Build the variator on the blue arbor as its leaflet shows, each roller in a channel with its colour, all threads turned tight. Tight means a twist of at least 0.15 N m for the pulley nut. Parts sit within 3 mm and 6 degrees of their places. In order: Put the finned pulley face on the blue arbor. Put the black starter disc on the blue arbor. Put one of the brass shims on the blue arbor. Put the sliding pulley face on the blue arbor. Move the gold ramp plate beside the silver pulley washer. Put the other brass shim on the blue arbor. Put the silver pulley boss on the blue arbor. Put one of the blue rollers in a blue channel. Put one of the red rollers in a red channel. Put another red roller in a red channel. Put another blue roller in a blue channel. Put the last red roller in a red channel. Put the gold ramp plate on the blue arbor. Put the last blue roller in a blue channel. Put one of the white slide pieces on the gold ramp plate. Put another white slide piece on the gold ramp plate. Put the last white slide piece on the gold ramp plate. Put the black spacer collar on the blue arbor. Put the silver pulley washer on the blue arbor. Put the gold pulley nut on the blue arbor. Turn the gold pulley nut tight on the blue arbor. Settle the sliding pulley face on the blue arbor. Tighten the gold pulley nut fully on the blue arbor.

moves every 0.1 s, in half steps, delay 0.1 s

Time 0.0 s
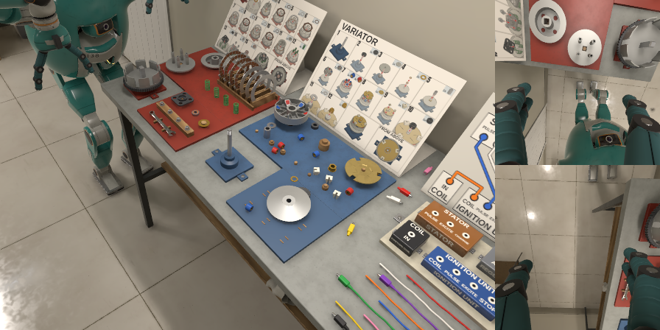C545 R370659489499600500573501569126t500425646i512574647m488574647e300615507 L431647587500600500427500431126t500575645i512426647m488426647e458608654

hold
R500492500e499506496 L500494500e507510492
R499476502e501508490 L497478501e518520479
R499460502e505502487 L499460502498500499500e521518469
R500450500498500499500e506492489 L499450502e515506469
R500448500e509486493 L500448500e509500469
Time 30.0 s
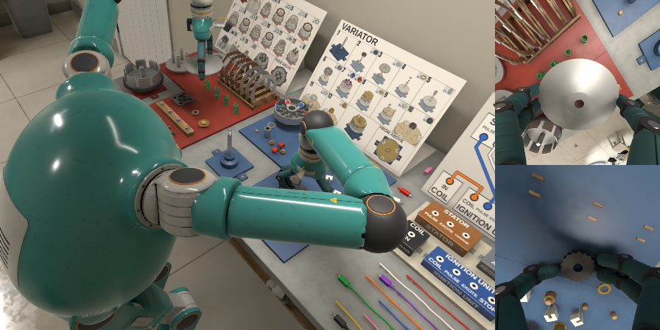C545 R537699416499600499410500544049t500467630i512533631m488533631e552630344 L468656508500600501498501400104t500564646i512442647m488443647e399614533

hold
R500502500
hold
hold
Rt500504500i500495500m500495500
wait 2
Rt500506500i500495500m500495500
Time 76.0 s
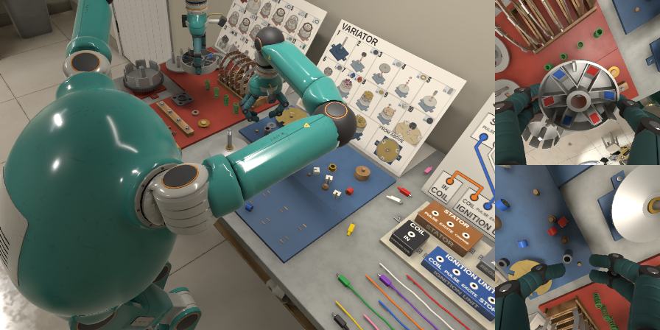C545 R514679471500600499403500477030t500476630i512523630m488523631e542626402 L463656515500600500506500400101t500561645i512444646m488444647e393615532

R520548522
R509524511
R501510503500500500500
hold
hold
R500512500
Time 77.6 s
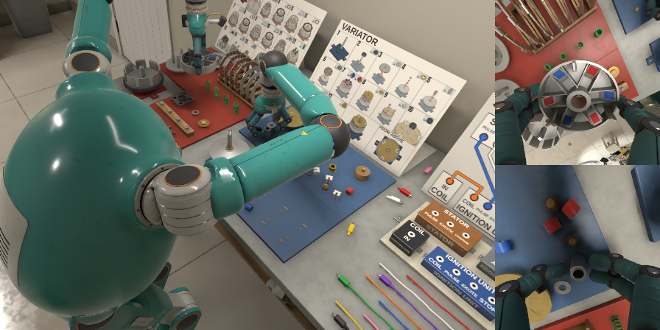C545 R517695475500600499403500476030t500476630i512523630m488523631e542636405 L463656515500600500506500400101t500561645i512444646m488444647e393615532

Rt500507500i500495500m500495500
R500500500m500495500
Ri500495500m500495500
Rt500502500i500495500m500495500
Rt500502500i500495500m500495500
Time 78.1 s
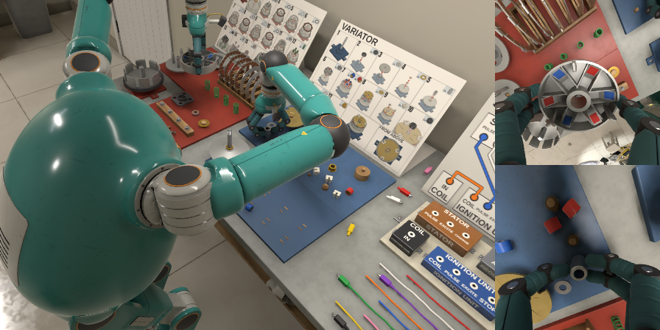C545 R517696475500600499403500476017t500482630i512517630m488517631e541637405 L463656515500600500506500400101t500561645i512444646m488444647e393615532

Rt500503500i500495500m500495500
Rt500498500i500498500m500501500
Rt500501498i500499499m500499499
Rt500503497i500498498m500497498
hold
R500496500t500504499
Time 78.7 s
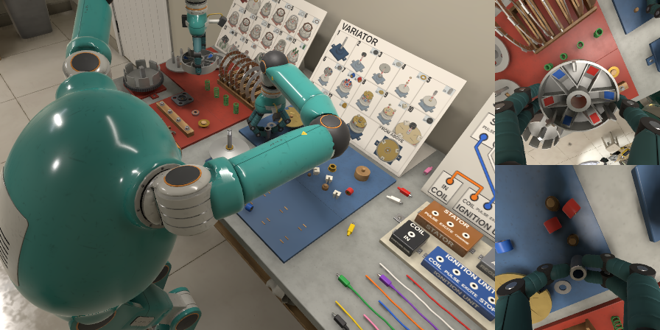C545 R517696475500600499403500476014t500483629i512514630m488514631e541637405 L463656515500600500506500400101t500561645i512444646m488444647e393615532

R500492500i500497499m500497499
R498478499
R497462497
R486436485
R472418469
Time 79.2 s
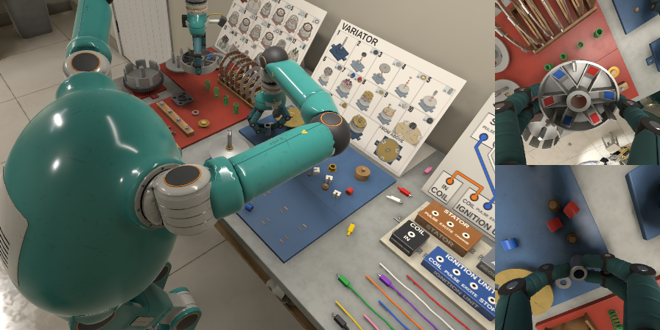C545 R517691475500600499403500476013t500484629i512514631m488514631e541634405 L463656515500600500506500400101t500561645i512444646m488444647e393615532

R459410454
R446416441m500496498
R437428432t500504498i500496498
R431442423m500495498
R429456423
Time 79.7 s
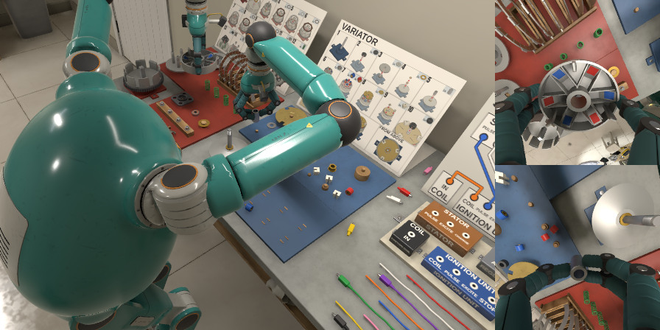C545 R505669462501600500403501476013t500484629i512514631m488514631e543622399 L463656515500600500506500400101t500561645i512444646m488444647e393615532

R436468429e500464483
R451484447m500495497e500476487
R467500466
R484504484
hold
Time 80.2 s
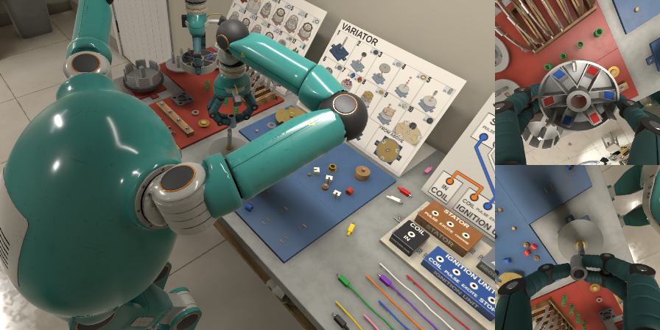C545 R490663446501600500403501476013t500484629i512513631m488514631e543615395 L463656515500600500506500400101t500561645i512444646m488444647e393615533

hold
hold
R500502500498500506500
R500504500495500513500
R499506502497500514500
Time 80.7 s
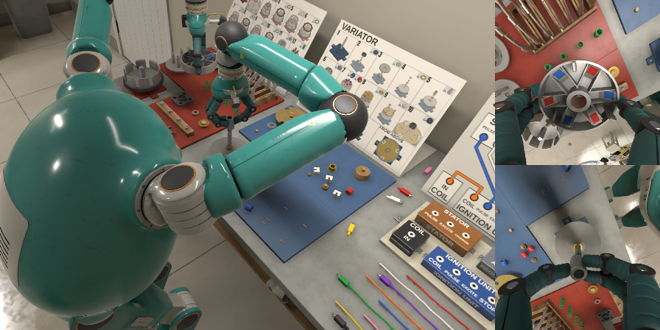C545 R490663445499600499403499476013t500484629i512513631m488514631e543616395 L463656515500600500506500400101t500561645i512444646m488444647e393615533

R499506502499500508500
R500508500
R498508499
R498506499
hold
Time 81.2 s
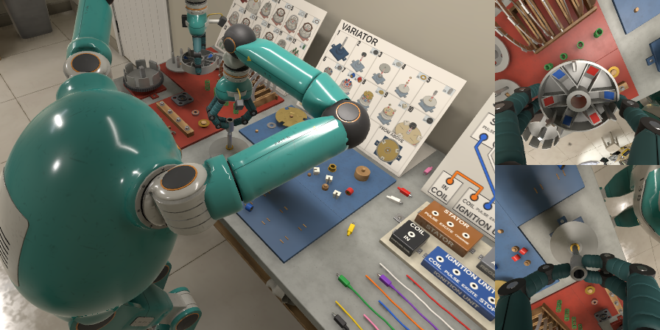C545 R489665445492600497403492477013t500484629i512513631m488514631e545619394 L463656515500600500506500400101t500561645i512444646m488444647e393615533

hold
hold
R501520498
R501542498
R501554498
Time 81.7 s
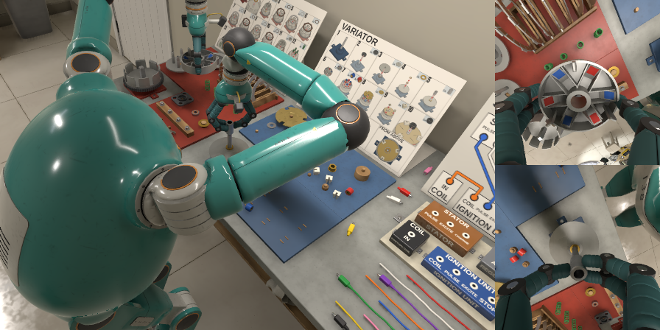C545 R489668445492600497403492477013t500484629i512513631m488514631e545620394 L463656515500600500506500400101t500561645i512444646m488444647e393615533

R500554500
R501544498
R501528498
R501512498
hold
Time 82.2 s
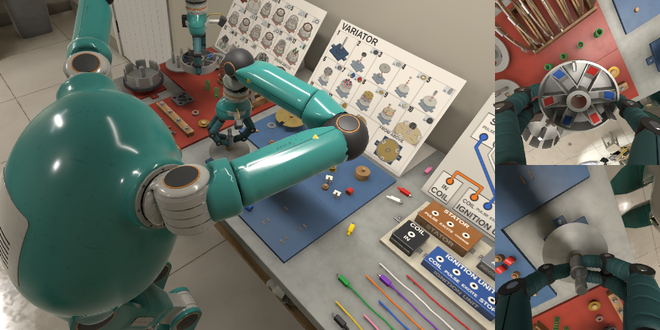C545 R489679445492600497403492476013t500484629i512513630m488514631e546627394 L463656515500600500506500400101t500561645i512444646m488444647e393615533

hold
Rt500503499m500496497
R500500500500498500500t500501500i500499499m500499499
Rt500499500i500501500m500501500
R501496498t500498500i500502500m500502500
R501480498t500496500i500504500m500503500
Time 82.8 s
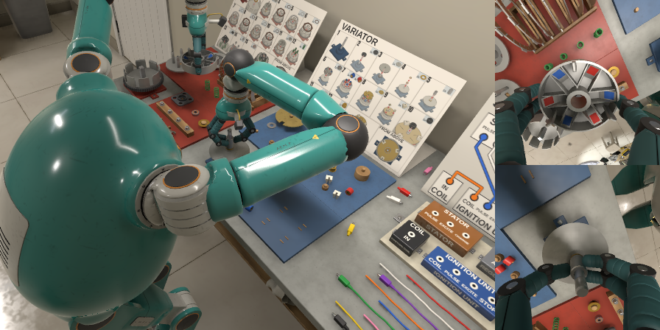C545 R489680445492600497403492476015t500483629i512514631m488515631e546628394 L463656515500600500506500400101t500561645i512444646m488444647e393615533

R500458500t500495500i500505500m500504500 L501496496
R500430500501502498500t500494500i500507500m500507500 L507496479500508500500
R504414495t500496500 L515494457500518500500
R528418480t500498500 L527494427500522500500
R555438462499500497500 L538496403500520500500
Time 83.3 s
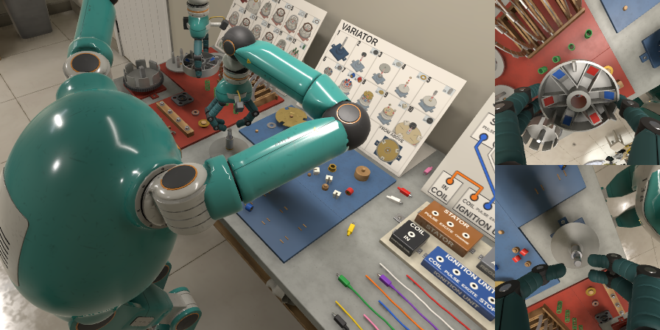C545 R490664444493600498403493476028t500476629i512521631m488522631e545620394 L465656509500600500498500400101t500561645i512444646m488444647e396615533

R580464447 L544498386500520500500e594484492
R593486439501500496500 L546498378500520500500e605480483
R599496435501500496500 L547498377500520500500e615482474
R597498434499500496500 L547498375498522499500e621486461
R596496436499500496500 L547496375498522499500e622484447
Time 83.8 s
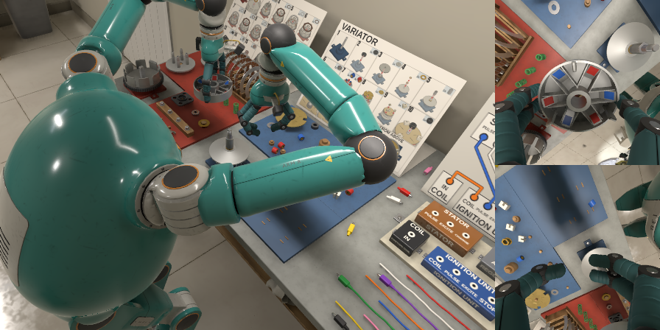C545 R513657429496600498403495477030t500476629i512522631m488523631e551618371 L477656477500600501479501402101t500561645i512444646m488444647e423611529

R596498436501500496500 L546500378498520499500e615486438
R593498439502500494500 L543510388500520500500e600490437
R583498444 L535524404500520500500e584500440
R563500458499500496500 L520538441498520499500
R541502472499500496500 L509544480498520499500
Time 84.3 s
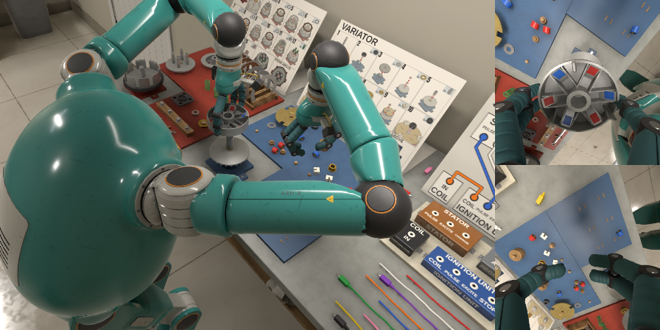C545 R537656413499600499403498477030t500476629i512522631m488523631e550620345 L489660448500600501460501408101t500562645i512444646m488444647e452609513

R521502488 L500528500498512499500
L499508502
hold
L500498500
hold
L501500503
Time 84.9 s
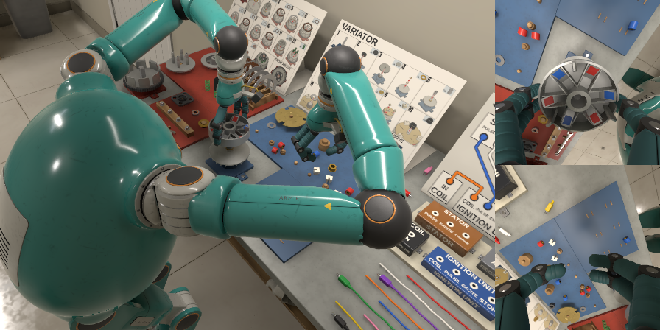C545 R541657410500600499403500476030t500476629i512522631m488523631e549620340 L489665447500600500454500411101t500562645i512444646m488444647e455613512

L501504503
L501506503501500498500
L500506500
L500506500
L500506500
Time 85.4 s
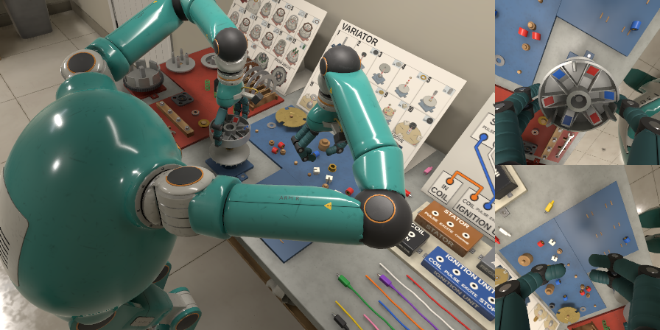C545 R541657410500600499403500476030t500476629i512522631m488523631e549620340 L489667447501600501454501411101t500562645i512444646m488444647e455614513

hold
hold
hold
L498520499
L498540499499502502500
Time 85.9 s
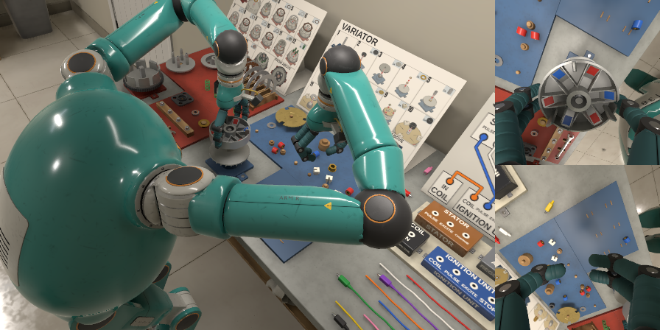C545 R541656410500600499403500476030t500476629i512522631m488523631e549620340 L490668447501600501454501411101t500562645i512444646m488444647e455614513

R500500500 L498538499
L501524498
hold
L500502500
hold
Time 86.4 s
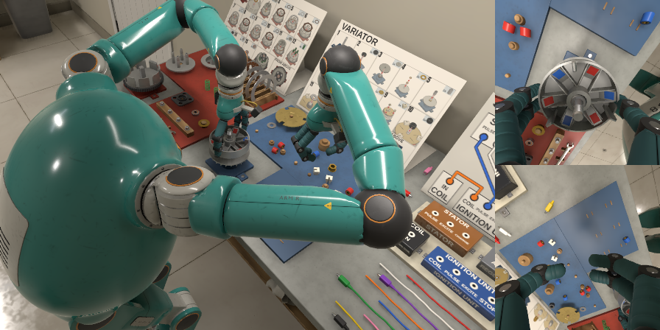C545 R541656410500600499403500476030t500476629i512522631m488523631e549620340 L489676447500600500453500412101t500561645i512444646m488444647e456619513

hold
L500500500500498500500t500487502i500510501m500510501
Lt500499500i500500501m500500501
Lt500501500i500498500m500498500
L500494500t500503500i500498500m500498500
L500478500t500503500i500497500m500497500
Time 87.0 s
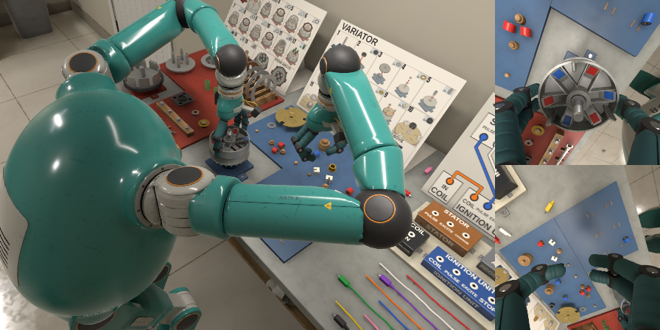C545 R541656410500600499403500476030t500476629i512522631m488523631e549620340 L489676447500600500454500411105t500563645i512441647m488441647e456619513

L499454502t500507500i500492500m500492500
Re500500500 L499428502i500491500m500491500e487456494
L500414500t500503500i500494500e487446489
L499440497500502500500
hold
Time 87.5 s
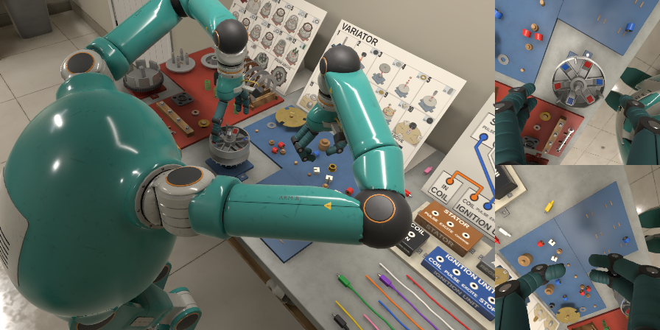C545 R541656410500600499403500476030t500476629i512522631m488523631e549620340 L489659447500600500454500411121t500570645i512432647m488432647e454611512

hold
hold
R519496483 L506502489500516500500t500494501i500504500m500504500
R540496463 L508504475500534500500t500486501i500512500m500512500
R566498438 L514510458500542500500i500512500
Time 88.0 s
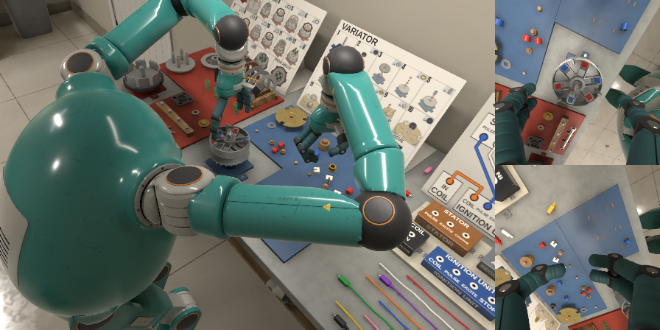C545 R544656408500600499403500476030t500476629i512522631m488523631e548620339 L490659446500600500446500416116t500567645i512434647m488434647e455610511

R584500421 L519518445500544500500t500491500i500511500m500511500
R595500414 L522522436500544500500t500496500i500512500m500511500
R593500416501500498500 L523524434500544500500t500497500i500512500m500512500
R574502432 L525528434500544500500t500495500i500512500m500511500
R550504454 L523532434498544499500t500493500i500512500m500512500
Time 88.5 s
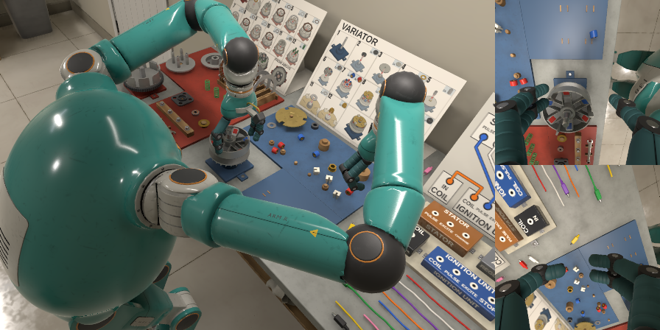C545 R566656387500600499403500477030t500476629i512522631m488523631e541619322 L495664430500600500417500445085t500554646i512453647m488452647e467614500

R525504477 L522538438498544499500t500492500i500512500m500512500
L520546441498544499500t500491500i500512500m500512500e532526452
L518554447501544498500t500491500i500512500m500512500e526524454
L516556455501544498500t500491500i500512500m500512500e524534460
Re498498499 L514556460498544499500t500490500i500512500m500512500e521538465
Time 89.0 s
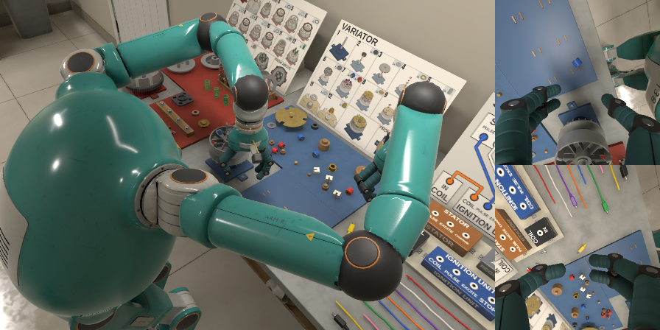C545 R571656383500600499403500476030t500476629i512522631m488523631e539619319 L501676414500600501401500483056t500542646i512470647m488469647e476621485

L512556466498542499500t500488500i500505500m500511500
L509540474499542497500t500488500i500506500m500506500
L506532483500540500500t500487500i500504500m500504500
L503516491500526500500t500496499i500502499
Lt500494497i500507498m500506498
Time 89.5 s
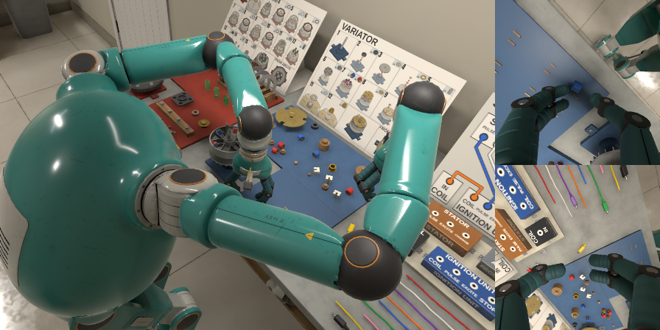C545 R571657383500600499403500476030t500476629i512522631m488523631e539619319 L503688407500600500402499521028t500525646i512481647m488481647e480629477

Lt500495500i500501500m500501500
Lt500493498i500504499m500504498
Lt500487496i500508497m500509497
Lt500499501i500499501m500498501
L500508500t500497500i500502500m500501500
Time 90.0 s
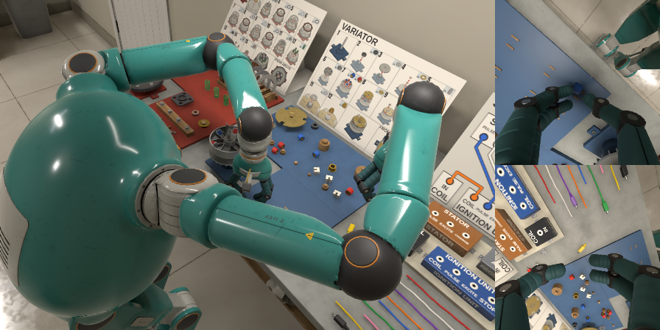C545 R571657383500600499403500476030t500476629i512522631m488523631e539619319 L503688407500600500403500523010t500515643i512487644m488488644e481630477

L500516500t500505503i500494502m500494502
L498520499500502500500
L498520499
L500516500
L500510500
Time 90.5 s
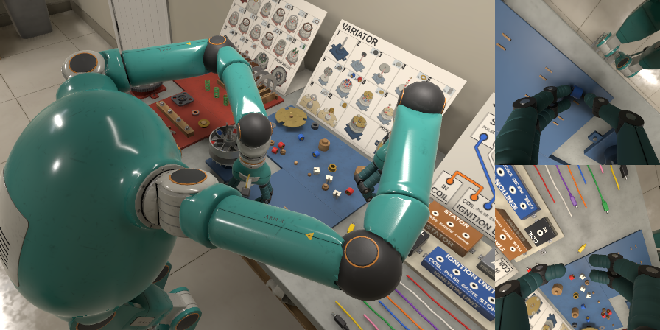C545 R571657383500600499403500476030t500476629i512522631m488523631e539619319 L503692407500600500403500524019t500519646i512482646m488483646e481632477

L500506500
hold
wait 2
Lt500495500i500504500m500505500
hold
Lt500495500i500505500m500505500
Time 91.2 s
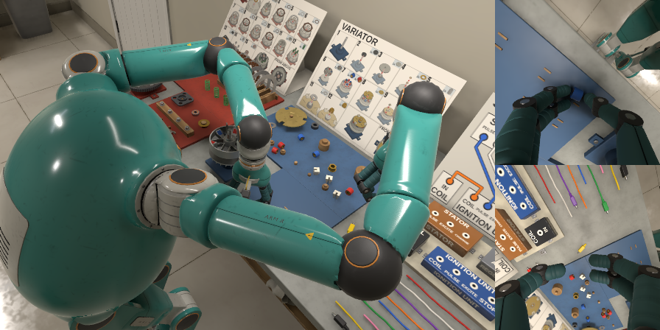C545 R571657383500600499403500476030t500476629i512522631m488523631e539619319 L503694407500600500403500523016t500517646i512483646m488484647e481633477

Lt500495500i500505500m500505500
Lt500495500i500505500m500505500
Lt500499500i500499500m500505500
Li500499500m500505500
Lt500501499m500505500
